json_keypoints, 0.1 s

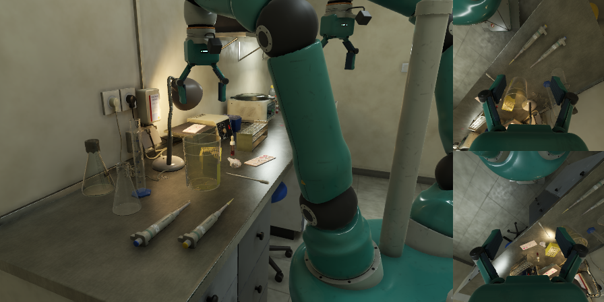R 304 16 1298, 0 0 -100, 0 100 0, 96. L 323 370 1237, 0 0 -100, 3 100 0, 82. Camera -384 580 1343, 89 -34 -30, -36 -93 -1
{"right": {"points": [303.9, 15.6, 1417.7, 303.8, -42.4, 1297.7, 303.8, 73.6, 1297.8]}, "left": {"points": [323.3, 370.3, 1357.1, 325.0, 421.1, 1237.0, 321.5, 319.1, 1237.2]}}

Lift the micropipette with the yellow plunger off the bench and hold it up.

{"right": {"points": [303.5, 15.5, 1417.9, 303.4, -42.5, 1297.9, 303.4, 73.5, 1297.9]}, "left": {"points": [322.1, 368.8, 1317.9, 327.0, 406.5, 1198.0, 315.1, 331.4, 1197.9]}}
